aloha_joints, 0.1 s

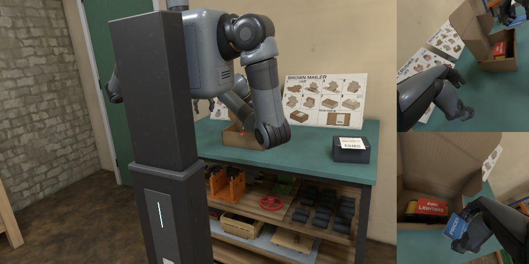R joints 0 13 -48 118 -22 -104 77, 410 -79 120, -10 6 -99, 82 -56 -12, 55, tips 16 6 123, 26 78 124, 6 78 124, -15 75 120. L joints 8 54 -18 112 67 -59 -20, 536 252 152, 3 -3 -100, -67 74 -5, 60, tips 16 -8 123, 27 -85 124, 6 -85 124, -16 -86 121. Torso joints 761. Base. Camera -665 -506 482, 79 53 -30, 53 -84 -10
[0.144, 0.945, -0.312, 1.961, 1.167, -1.023, -0.351, 0.63, 0.016, -0.008, 0.123, 0.027, -0.085, 0.124, 0.006, -0.085, 0.124, -0.016, -0.086, 0.121, -0.001, 0.222, -0.845, 2.059, -0.392, -1.816, 1.342, 0.58, 0.016, 0.006, 0.123, 0.026, 0.078, 0.124, 0.006, 0.078, 0.124, -0.015, 0.075, 0.120, 0.761, 0.000, 0.000, 0.000]

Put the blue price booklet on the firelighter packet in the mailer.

[0.145, 0.945, -0.312, 1.961, 1.166, -1.024, -0.349, 0.63, 0.016, -0.008, 0.123, 0.027, -0.085, 0.124, 0.006, -0.085, 0.124, -0.017, -0.086, 0.121, 0.102, 0.249, -0.924, 1.995, -0.336, -1.680, 1.234, 0.43, 0.017, 0.016, 0.123, 0.026, 0.072, 0.124, 0.006, 0.075, 0.124, -0.015, 0.075, 0.121, 0.760, 0.000, 0.000, 0.000]
